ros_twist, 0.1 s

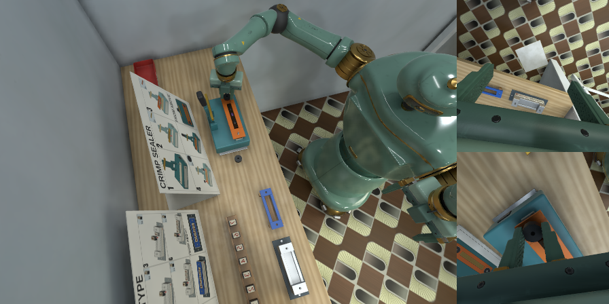R 601 -362 98, 0 -1 -100, -87 49 -1, 26. L 381 239 277, 0 0 -100, 0 100 0, 110. Base. Camera 794 150 876, -13 -35 -93, -92 38 -2

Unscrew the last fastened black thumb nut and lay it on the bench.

right_twist: {linear: {x: 0.001, y: 0.000, z: 0.000}, angular: {x: 0.05, y: 0.08, z: 2.09}}
right_gripper: {position: 0.000}
left_twist: {linear: {x: 0.000, y: 0.000, z: 0.000}, angular: {x: 0.00, y: 0.00, z: 0.00}}
left_gripper: {position: 0.110}
cmd_vel: {linear: {x: 0.000, y: 0.000}, angular: {z: 0.00}}
